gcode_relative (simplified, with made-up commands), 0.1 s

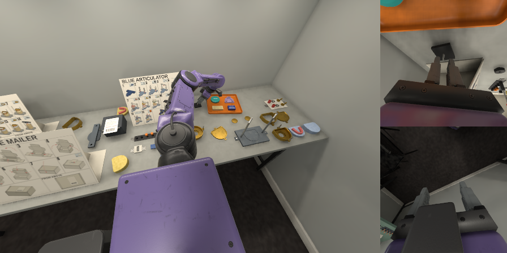R 400 -400 352, 1 0 -100, 29 96 0, 73. L 290 772 54, -43 22 -88, -46 -89 0, 19. Base. Head 78 52. Camera 66 74 675, 13 60 -79, 98 -21 0

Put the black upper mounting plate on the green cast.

T2 G91 G1 X-2.5 Y1.6 Z-4.7
